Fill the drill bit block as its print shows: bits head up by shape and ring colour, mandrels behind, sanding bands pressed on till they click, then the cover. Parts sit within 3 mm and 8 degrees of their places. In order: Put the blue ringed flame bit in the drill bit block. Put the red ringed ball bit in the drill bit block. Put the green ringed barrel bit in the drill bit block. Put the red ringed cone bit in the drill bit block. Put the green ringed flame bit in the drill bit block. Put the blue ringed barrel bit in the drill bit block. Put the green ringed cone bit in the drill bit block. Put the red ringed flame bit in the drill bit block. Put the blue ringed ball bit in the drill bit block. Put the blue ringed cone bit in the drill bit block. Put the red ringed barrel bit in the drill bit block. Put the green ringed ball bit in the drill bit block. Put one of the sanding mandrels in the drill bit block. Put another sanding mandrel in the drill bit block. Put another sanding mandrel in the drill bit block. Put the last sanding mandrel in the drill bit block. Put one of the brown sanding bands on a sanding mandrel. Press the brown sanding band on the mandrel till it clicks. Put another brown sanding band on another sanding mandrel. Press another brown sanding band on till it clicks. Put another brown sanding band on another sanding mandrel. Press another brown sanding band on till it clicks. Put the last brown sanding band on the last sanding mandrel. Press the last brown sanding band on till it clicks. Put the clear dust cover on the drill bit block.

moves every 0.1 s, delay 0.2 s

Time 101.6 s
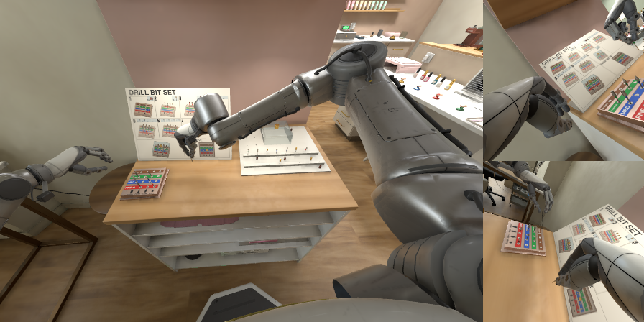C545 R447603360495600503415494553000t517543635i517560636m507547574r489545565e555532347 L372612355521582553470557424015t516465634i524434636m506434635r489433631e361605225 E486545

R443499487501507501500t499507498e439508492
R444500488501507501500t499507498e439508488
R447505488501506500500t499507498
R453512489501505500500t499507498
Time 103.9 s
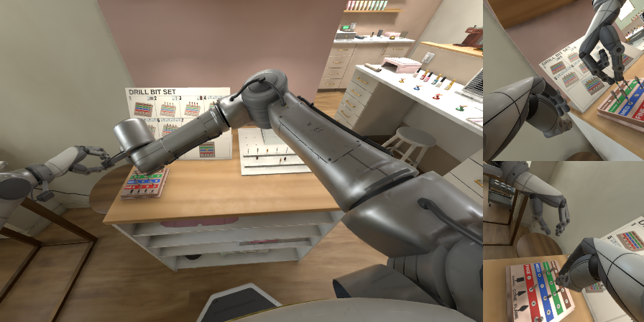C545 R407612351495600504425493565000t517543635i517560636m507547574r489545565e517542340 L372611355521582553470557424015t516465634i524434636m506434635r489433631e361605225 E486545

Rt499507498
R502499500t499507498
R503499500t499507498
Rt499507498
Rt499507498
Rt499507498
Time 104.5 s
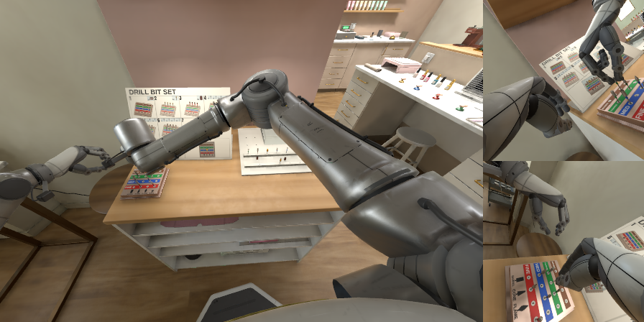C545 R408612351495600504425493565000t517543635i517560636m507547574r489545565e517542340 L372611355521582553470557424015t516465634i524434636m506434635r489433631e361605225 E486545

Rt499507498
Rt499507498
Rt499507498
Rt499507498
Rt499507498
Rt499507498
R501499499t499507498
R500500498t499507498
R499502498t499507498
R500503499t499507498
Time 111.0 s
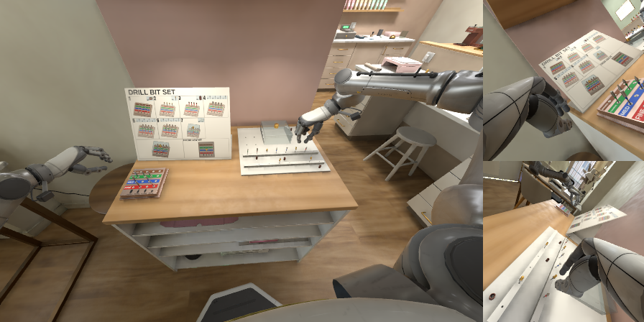C545 R571609389492600500400492495003t516536634i517565636m506547580r489543571e626533316 L371611355521582553470557424015t516465634i524434636m506434635r489433631e360604225 E486545

hold
R500499499
hold
hold
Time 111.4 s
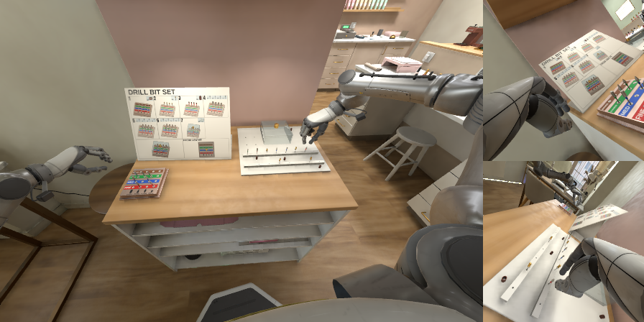C545 R574611390493600499400493493003t516536634i517565636m506547580r489543571e626534317 L371611355521582553470557424015t516465634i524434636m506434635r489433631e360604225 E486545

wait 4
R500507497t500499500i500501500
R499515495t500498500i500502500
R499520495
R500518497
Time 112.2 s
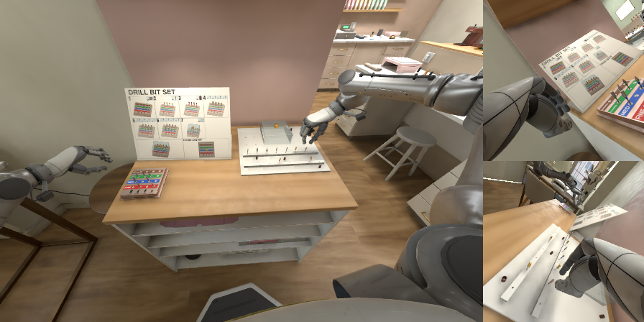C545 R574613389493600499400493493004t516536634i517565636m506547580r489543571e626536317 L371611355521582553470557424015t516465634i524434636m506434635r489433631e360604225 E486545

R500511498
hold
hold
hold
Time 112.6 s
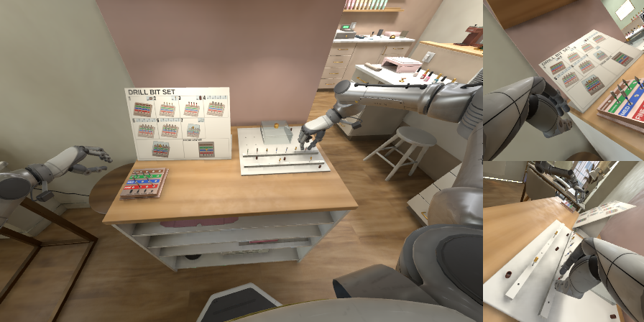C545 R574619388493600499400493493006t516535634i517566636m506547580r489543571e625538317 L371611355521582553470557424015t516465634i524434636m506434635r489433631e360604225 E486545

hold
hold
R499499499
hold
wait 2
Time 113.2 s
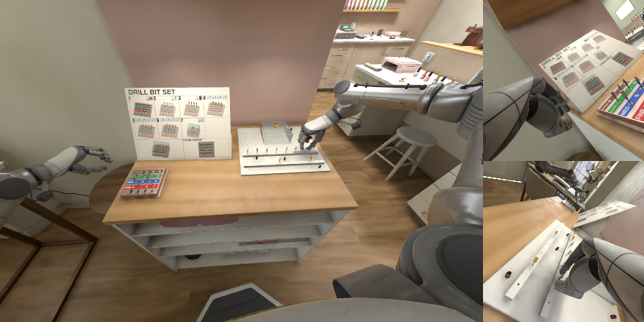C545 R573619388493600499400493493006t516535634i517566636m506547580r489543571e625538317 L371611355521582553470557424015t516465634i524434636m506434635r489433631e360604225 E486545

Rt501504500i500496500
Rt501505500i500495500
Rt501505500i501494500
Rt501505500i501494500
Rt501504500i501494500
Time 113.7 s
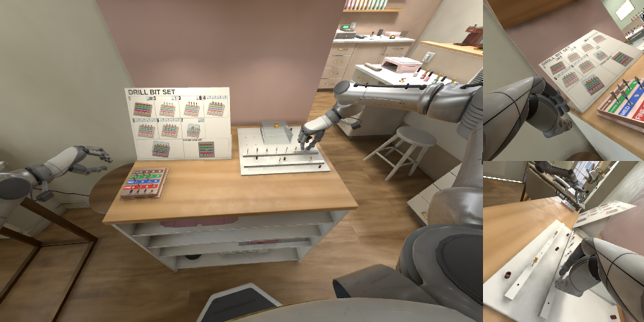C545 R573619388493600499400493493000t517539634i517561636m506547580r489543571e625538317 L371611355521582553470557424015t516465634i524434636m506434635r489433631e360604225 E486545

Rt501504500
Rt500503499i500495498
Rt500504498i500495498m501500497r500500498
Rr500500497
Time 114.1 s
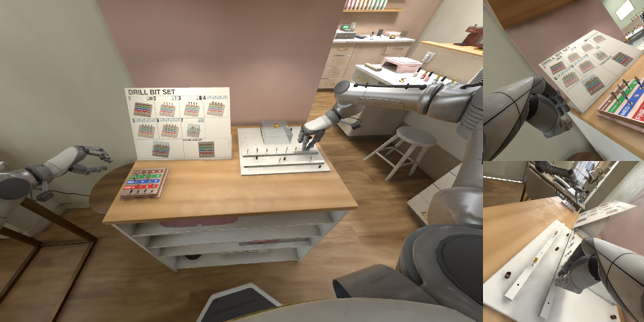C545 R573619388493600499400493493000t517541635i518558636m506547580r489543571e626538317 L371611355521582553470557424015t516465634i524434636m506434635r489433631e360604225 E486545

Rm500500496r500500497
Rm500500497r500501497
R500496499
R500490499
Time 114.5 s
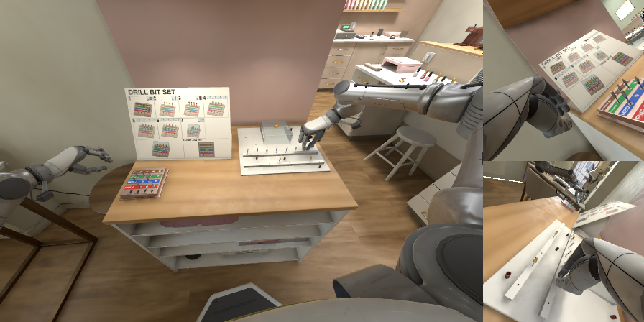C545 R573619388493600499400493493000t517541634i518557636m507547576r489544567e626538317 L371611355521582553470557424015t516465634i524434636m506434635r489433631e360604225 E486545

R499480498
R497470498e500487497
R486468495500501500500e500484495
R468474489500504500500e499485497
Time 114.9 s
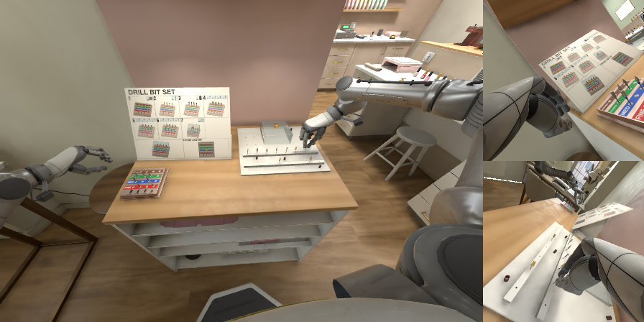C545 R573612388493600499400493493000t517541634i518557636m507547575r489544566e626535316 L371611355521582553470557424015t516465634i524434636m506434635r489433631e360604225 E486545

R453485484500506500500e498489499
R446493483500506500500e495492503
R445498482500506501500e491493508
R444499482500507501500e488491510
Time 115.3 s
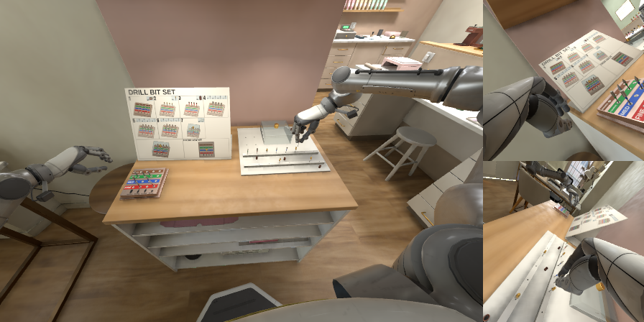C545 R556605383494600500400494500000t517541634i518557636m507547575r489544566e626529315 L371611355521582553470557424015t516465634i524434636m506434635r489433631e360605225 E486545

R444499481501508501500e485489512
R444499481501508501500
R444499482501508501500
R445500483500509500500
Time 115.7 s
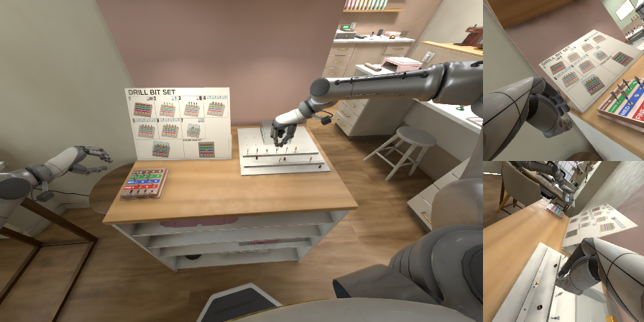C545 R533605376494600501401493511000t517541634i518557636m507547575r489544566e620525319 L371611355521582553470557424015t516465634i524434636m506434635r489433631e360605225 E486545

R444500483500509500500e465479521
R444499482501509501500e462481521
R444499481501509501500e467497522
R444500480500509501500
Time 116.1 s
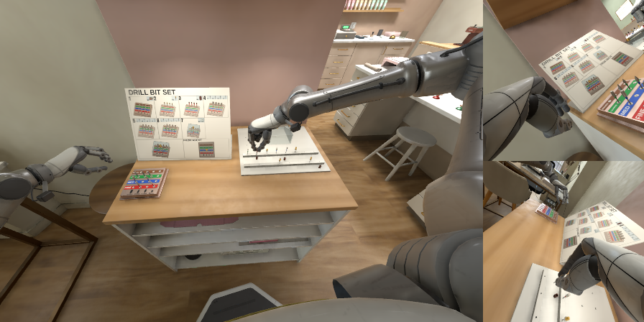C545 R510605369494600501403494523000t517541634i518557636m507547575r489544566e608517327 L371611355521582553470557424015t516465634i524434636m506434635r489433631e361605225 E486545

R445500481501509501500
R445500483501509501500
R444500483501509502500
R444500483501509502500e455524523
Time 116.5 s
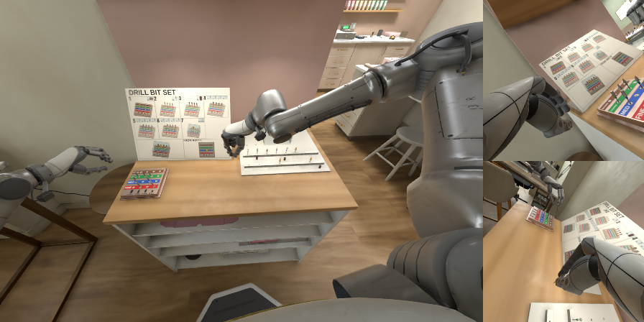C545 R487605361495600502407494535000t517541634i518557636m507547575r489544566e595525337 L371612355521582553470557424015t516465634i524434636m506434635r489433631e361605225 E486545

R444500483501509501500
R445499483501509500500
R445499482500509501500
R445499483501508501500e441511510
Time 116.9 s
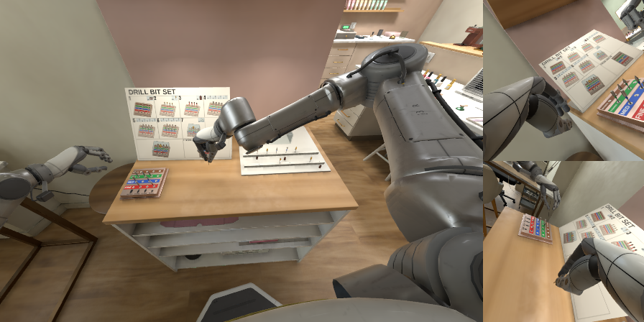C545 R464605355495600503412494547000t517541634i518557636m507547575r489544566e576533345 L372611355521582553470557424015t516465634i524434636m506434635r489433631e361604225 E486545

R445499483501508501500e439509506
R445498482501508500500e436507501
R446500482500508500500e438507497
R446500482501507501500e440506493
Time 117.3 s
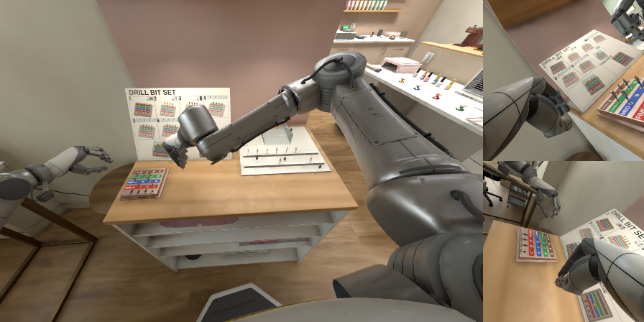C545 R441605348495600503418494557000t517541634i518557636m507547575r489544566e551536348 L372612355521582553470557424015t516465634i524434636m506434635r489433631e361605225 E486545

R447502483501506501500e440509489
R451509484501506501500e445514487
R463516488500505501500e457518488
R481521493t500504499m500500499r500500499e476520493
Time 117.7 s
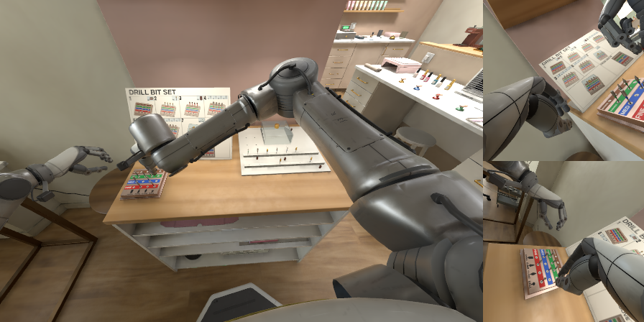C545 R419607341495600504424494564000t517541634i518557636m507547575r489544566e527539344 L372612355521582553470557424015t516465634i524434636m506434635r489433631e361605225 E486545

R495518498t500504499
R501509500t500504499
Rt500504499
Rt500504499
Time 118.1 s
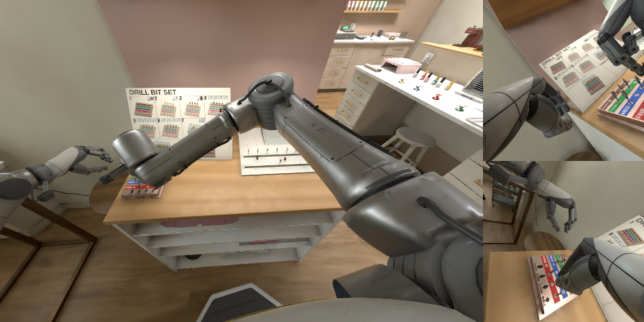C545 R413614339495600504425493566000t517541634i518557636m507547574r489544565e521545342 L372612355521582553470557424015t516465634i524434636m506434635r489433631e361605225 E486545

Rt500504499
Rt500504499
Rt500504499
R502499500t500504499
R502499500t500504499
R502499500t500504499
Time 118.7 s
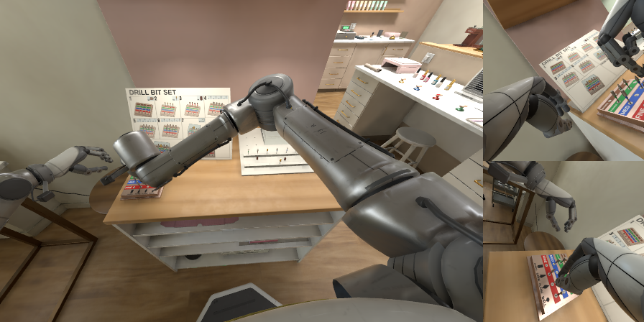C545 R413614339494600504425493566000t517541634i518557636m507547574r489544565e521545342 L372612355521582553470557424015t516465634i524434636m506434635r489433631e361605225 E486545

Rt500504499
Rt500504499
Rt500505499
Rt499505499
Rt499504498
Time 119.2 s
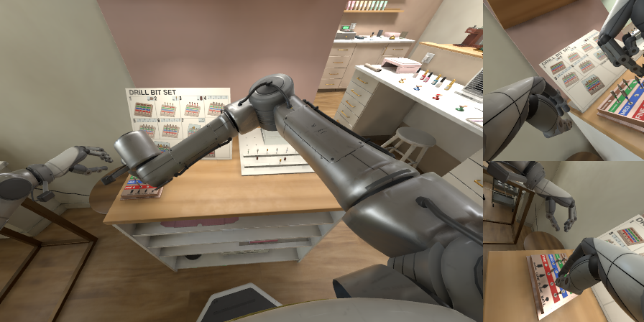C545 R414614339494600504425493566000t517541634i518557636m507547574r489544565e521545342 L372612355521582553470557424015t516465634i524434636m506434635r489433631e361605225 E486545

Rt499504498
Rt499504498
Rt499504499
R501500499t499504499
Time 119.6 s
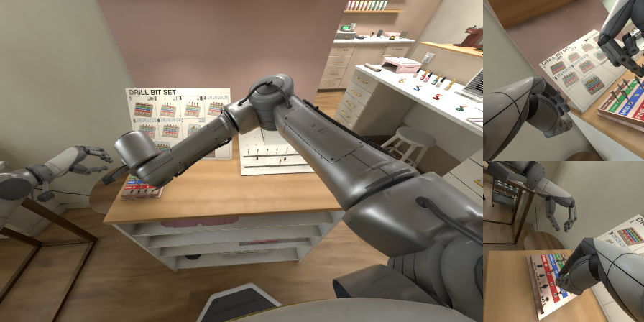C545 R414614339494600504425493566000t517541634i518558636m507547574r489544565e521545342 L372612355521582553470557424015t516465634i524434636m506434635r489433631e361605225 E486545

R501502498t499504499
R501504498t499504499
R501504499t499504499
R501505500t499504499
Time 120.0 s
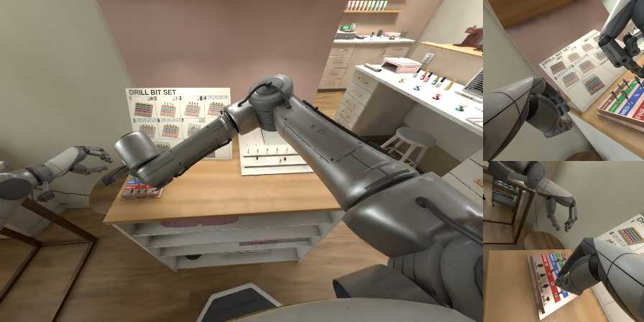C545 R414615339494600504425493566000t517541634i518557636m507547574r489544565e521546342 L372612355521582553470557424015t516465634i524434636m506434635r489433631e361605225 E486545

R501506500t499504499
R502507499t499504499
R502506499t499504499
R502504500t499504499
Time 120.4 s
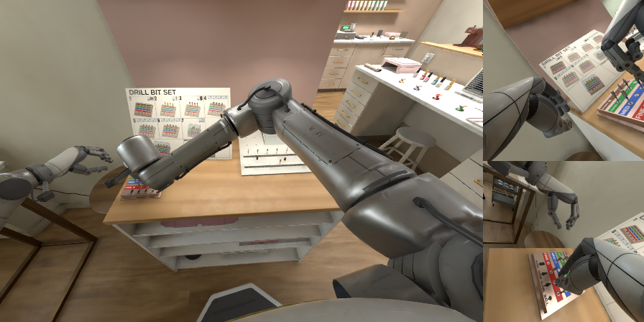C545 R414618339495600504425493566000t517541634i518557636m507547574r489544565e521548342 L372612355521582553470557424015t516465634i524434636m506434635r489433631e361605225 E486545

R501501500t499504499
Rt499504499
Rt499504499
Rt499504498
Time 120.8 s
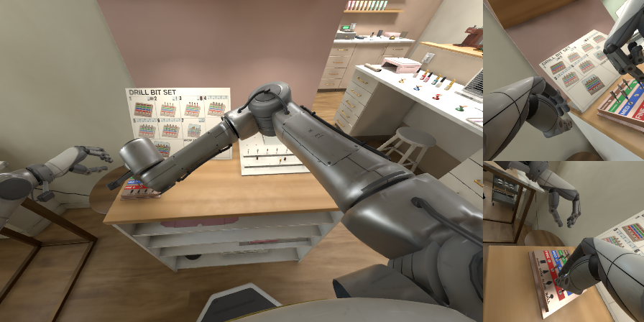C545 R414619339495600504425493566000t517541634i518557636m507547574r489544565e521549342 L372612355521582553470557424015t516465634i524434636m506434635r489433631e361605225 E486545

Rt499504498
Rt499504499
Rt499502499i500498499
Rt500501500i500499500
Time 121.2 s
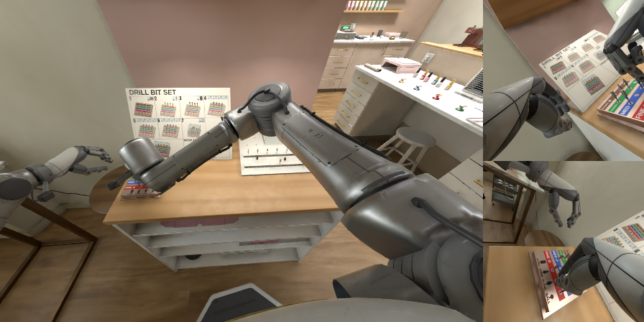C545 R414619339494600504425493566000t517541634i518557636m507547574r489544565e521549342 L372612355521582553470557424015t516465634i524434636m506434635r489433631e361605225 E486545

Rt500499500i500501500
hold
Rt500499500i500501500
Rt500499500i500502500
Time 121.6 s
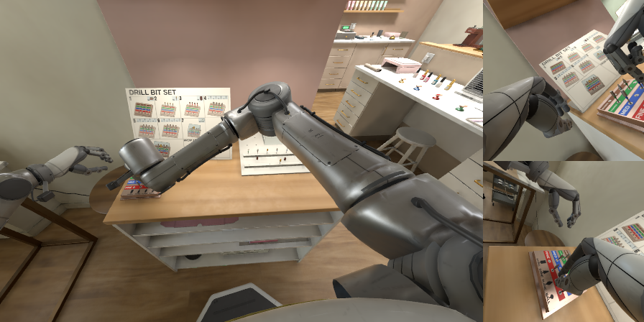C545 R414619339494600504425493566000t517540634i518558636m507547574r489544565e521549342 L372612355521582553470557424015t516465634i524434636m506434635r489433631e361605225 E486545

Rt499496500i499505500
Ri499506500m500500502r500499503
Rm500499503r500499504
Rm500499504r500499504
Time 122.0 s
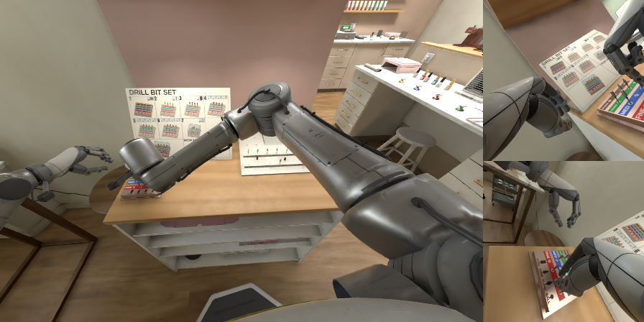C545 R414619339494600504425493566002t516537634i517563636m507547575r489544566e521549342 L372612355521582553470557424015t516465634i524434636m506434635r489433631e361605225 E486545

Rm500500502r500500503
R501498499m500500502
R501494499m500501502
R501486499
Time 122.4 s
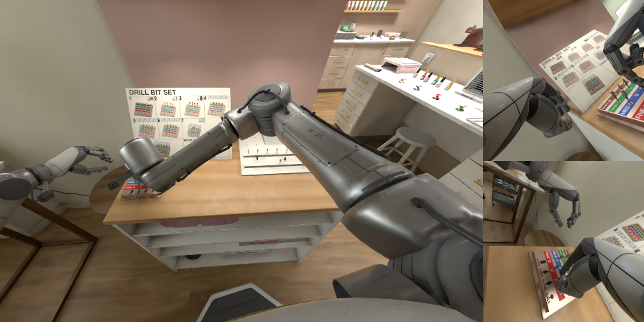C545 R414619339494600504425493566004t516536634i517565636m507546578r489543571e521549342 L372612355521582553470557424015t516465634i524434636m506434635r489433631e361605225 E486545

R508479501501499500500e506482502
R520475506501497500500
R534478511500496500500
R545487515499494500500
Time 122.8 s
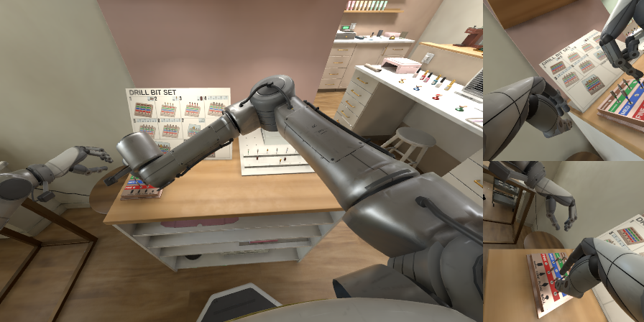C545 R417612340494600505424492564004t516536634i517565636m507547580r489543571e525544343 L372612355521582554470557424015t516465634i524434636m506434635r489433631e362605225 E486545

R551495518499493499500e554493511
R553499518500492499500e556494508
R554500518500492500500e556494504
R554500518500492500500e557493501
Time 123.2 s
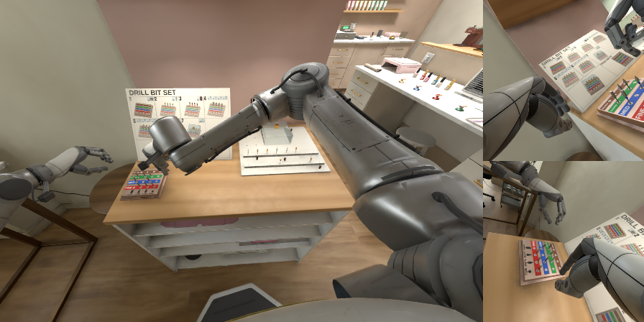C545 R436608347494600504418493557004t516536634i517565636m507547580r489543571e546539348 L372612355521582553470557424015t516465634i524434636m506434635r489433631e361605225 E486545

R554500518499491499500e554490497
R554500518499491499500e554490494
R554500518499491500500e552487490
R554499518500491500500
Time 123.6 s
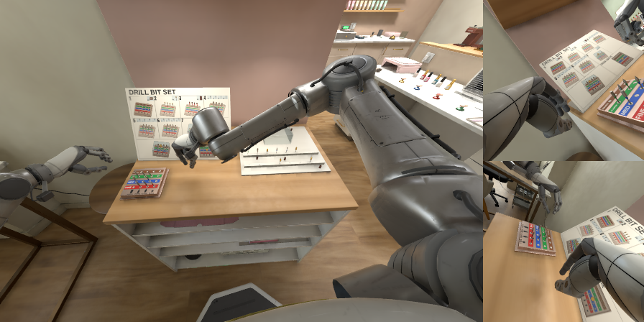C545 R457609355494600503412493546004t516536634i517565636m507547580r489543571e569536347 L372611355521582554470557424015t516465634i524434636m506434635r489433631e361605225 E486545

R553499517500490499500
R553499518500490499500
R553499518499490500500
R553500518499491500500e521463481
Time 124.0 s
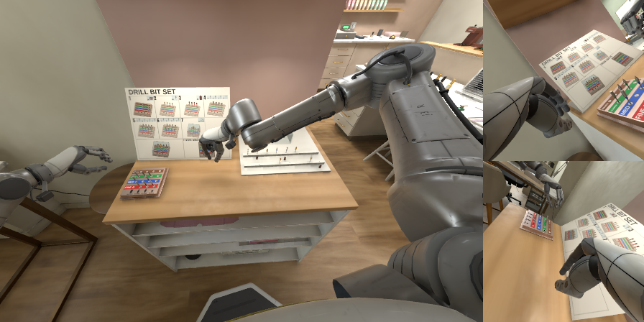C545 R479608362493600503406493534004t516536634i517565636m507547580r489543571e589529340 L372611355521582554470557424015t516465634i524434636m506434635r489433631e361604225 E486545

R550500517500491499500e507454482
R546499516500492499500e504464485
R541498515500494499500e515492489
R542499513500493499500e530519490
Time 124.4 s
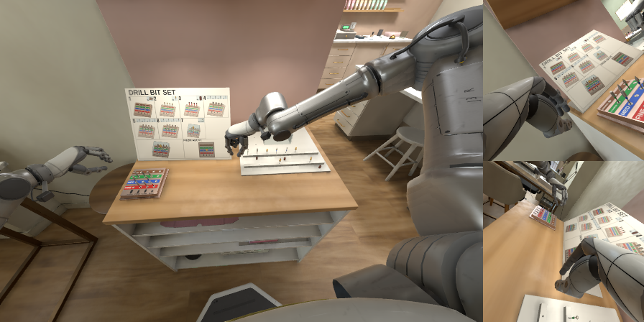C545 R500609370493600502403492522004t516536634i517565636m507547580r489543571e596515333 L371612355521582554470557424015t516465634i524434636m506434635r489433631e361605225 E486545

R549500515500491499500e537531489
R553500516499490499500e535530487
R553499516499491499500e527526489
R552499517500491499500e521521490
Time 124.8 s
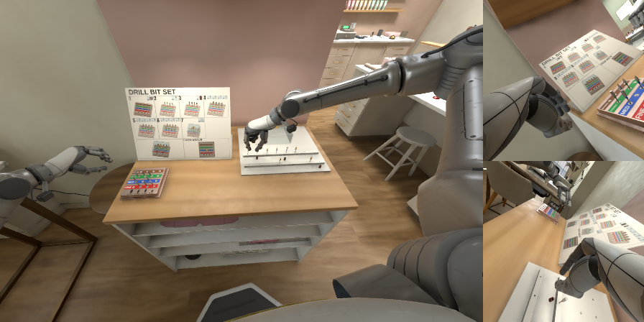C545 R518609377492600501401492511004t516536634i517565636m507547580r489543571e610523327 L371611355521582554470557424015t516465634i524434636m506434635r489433631e360605225 E486545

R552499518500491499500e516518492
R551500517499492499500e511514494
R549502516499493499500e507513497
R539504513500495499500e503510500
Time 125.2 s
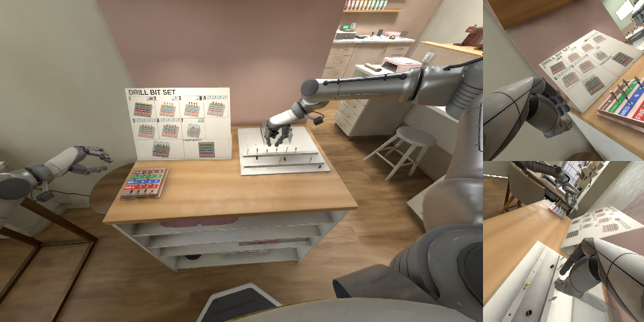C545 R540608384492600500400492499004t516536634i517565636m507547580r489543571e619530322 L371611355521582553470557424015t516465634i524434636m506434635r489433631e360605225 E486545

R526506508500497499500e500508502
R513505504500498499500
hold
hold
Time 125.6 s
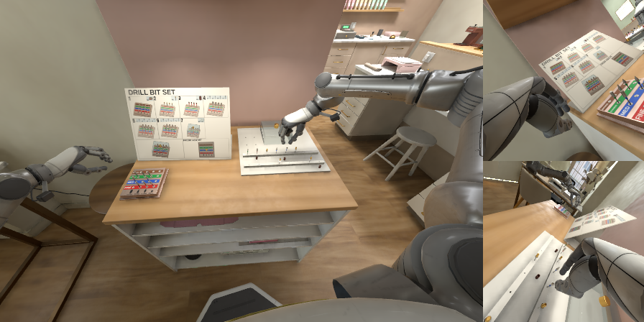C545 R552610388493600500400493494004t516536634i517565636m507547580r489543571e620533321 L371611355521582553470557424015t516465634i524434636m506434635r489433631e360604225 E486545

hold
hold
hold
R499500498
hold
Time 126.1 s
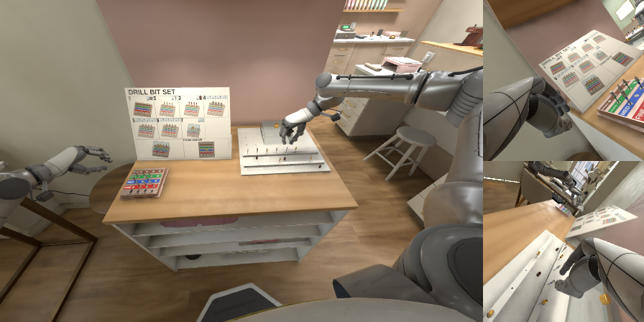C545 R552610388493600500400493494004t516536634i517565636m507547580r489543571e620533322 L371611355521582553470557424015t516465634i524434636m506434635r489433631e360604225 E486545

hold
R500499499
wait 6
R500500499
R501506498t500499500i500501500
R502513497
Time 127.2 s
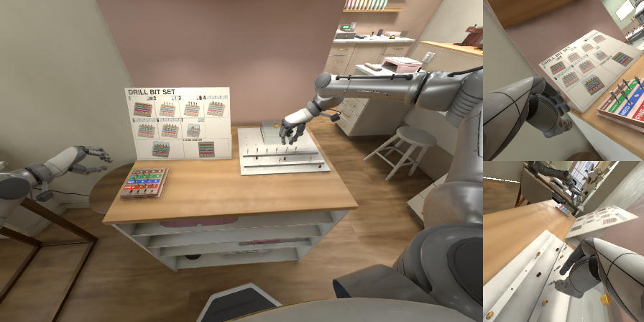C545 R551611388493600500400493494004t516536634i517565636m507547580r489543571e620533322 L371611355521582553470557424015t516465634i524434636m506434635r489433631e360604225 E486545

R502517497
R501516498
R501510499
hold
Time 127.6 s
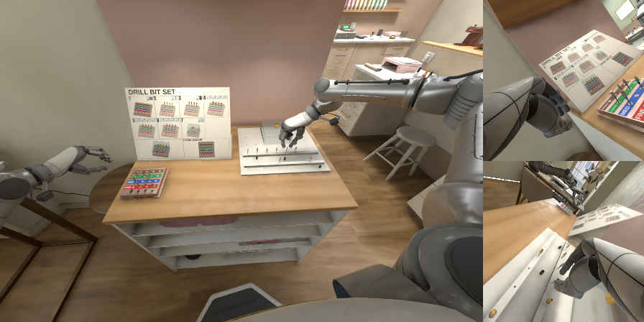C545 R552616387493600500400493493006t516535634i517566636m507547580r489543571e620536322 L371611355521582553470557424015t516465634i524434636m506434635r489433631e360604225 E486545

hold
hold
Rt501503500i501495500
Rt501505500i501494500
Ri501493499
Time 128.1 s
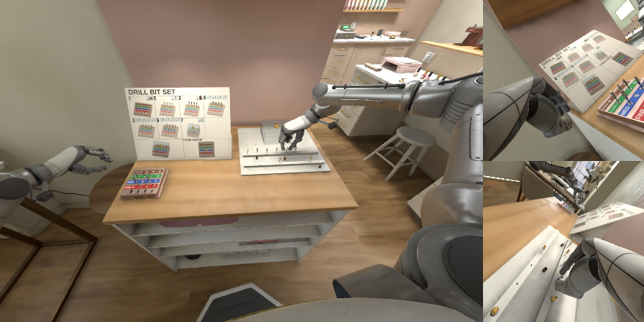C545 R552618387493600500400493493005t516535634i517566636m507547580r489543571e620537323 L371611355521582553470557424015t516465634i524434636m506434635r489433631e360604225 E486545

Rt501504500i501493499
Rt500504500i500495500
Rt501504500
Rt500503499i500497499
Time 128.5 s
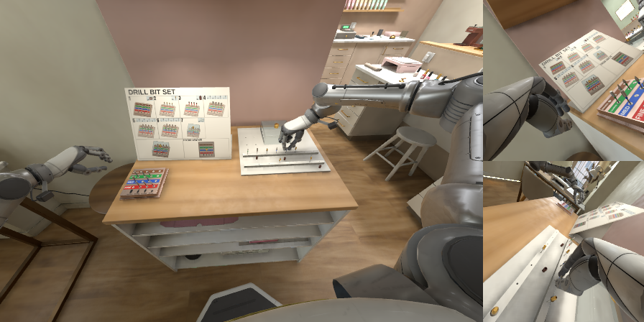C545 R552618387493600500400493494000t517540634i518558636m507547580r489543571e620537322 L371611355521582553470557424015t516465634i524434636m506434635r489433631e360604225 E486545

Ri501496498m500500497r500500498
Rt500506498i501493498r500500497
Rt500506499m500500496r500500497
Ri501494498m500500497r500501497
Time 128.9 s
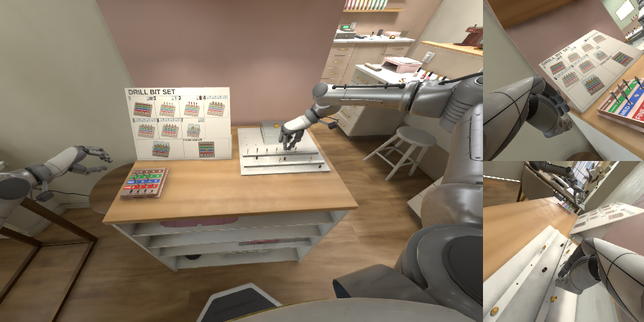C545 R552618387493600500400493494000t517541634i518557636m507547578r489544570e620537322 L371611355521582553470557424015t516465634i524434636m506434635r489433631e360604225 E486545

hold
hold
R501493499
R501485499
